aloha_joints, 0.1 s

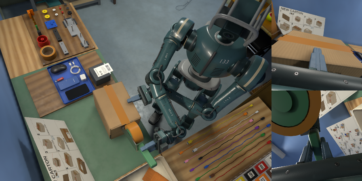R joints 80 -4 -106 59 -1 -93 -138, 674 -37 289, 88 -47 1, 19 35 -92, 22. L joints 41 -10 -83 80 -39 -52 79, 458 -258 205, 82 -56 -11, -56 -83 1, 0. Torso joints 469. Base. Camera 936 -31 1268, -46 -19 -87, -55 83 11
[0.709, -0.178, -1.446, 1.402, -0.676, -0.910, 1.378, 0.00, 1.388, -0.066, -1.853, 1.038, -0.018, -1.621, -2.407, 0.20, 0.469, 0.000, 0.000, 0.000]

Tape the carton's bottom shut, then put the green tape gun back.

[0.708, -0.178, -1.448, 1.387, -0.644, -0.913, 1.361, 0.00, 1.356, -0.068, -1.874, 1.013, -0.029, -1.615, -2.407, 0.00, 0.469, 0.000, 0.000, -0.001]
